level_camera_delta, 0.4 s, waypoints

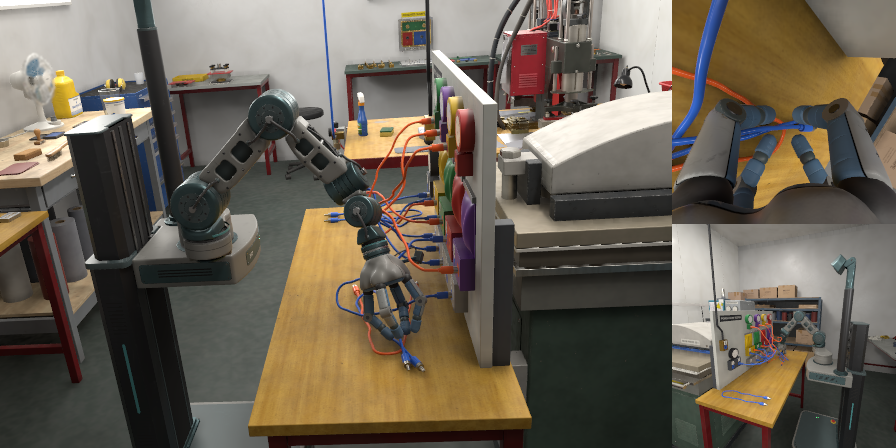R 87 682 1132, 24 85 -47, -35 -38 -86, 36, tips 0 -27 158, 28 0 157, 0 27 157, -27 0 157. Base. Camera 1522, -3 36 93, 100 7 0

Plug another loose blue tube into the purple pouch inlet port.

R500500500500500500491t500505500i495500500m500496500r505500500 B500500500
